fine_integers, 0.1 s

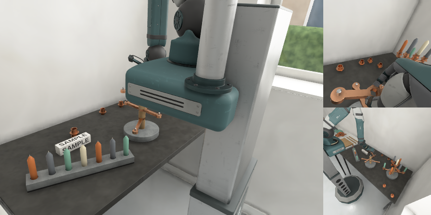R 428 -219 999, 32 18 -93, 49 -87 0, 13, tips 15 27 124, 16 66 125, 6 44 63. Base. Camera -203 561 1342, 49 -78 -40, -83 -55 7
42794,-21908,99863,-29002,-7534,-5486,1318,1543,2727,12406,1560,6640,12515,647,4449,6308,0,0,0

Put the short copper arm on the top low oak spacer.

40107,-23160,99955,-29317,-6667,-5546,0,1740,4630,11826,1837,4677,11861,645,4452,6299,-2,0,-2
